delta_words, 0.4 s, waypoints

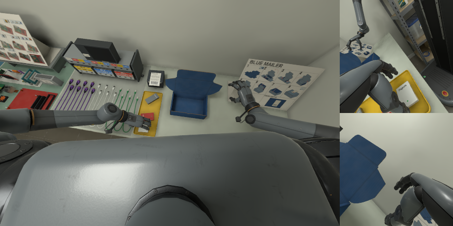R 371 584 367, -16 73 67, -17 -68 71, 68, tips 17 5 123, 27 89 125, 6 89 125, -16 89 121. L -182 687 178, 3 100 2, -99 2 10, 85, tips 17 4 123, 28 -97 125, 6 -98 125, -17 -98 121. Base. Head -3 69. Camera 1568, 0 93 36, 100 0 0

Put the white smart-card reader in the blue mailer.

R right 1 down 1 away 1 tipaway 0 close 1t500500500i501501500m500500500r500500500 L right 1 down 61 away 2 tipaway 0 close 1t500500500i500500500m500500500r500500500 B500500500
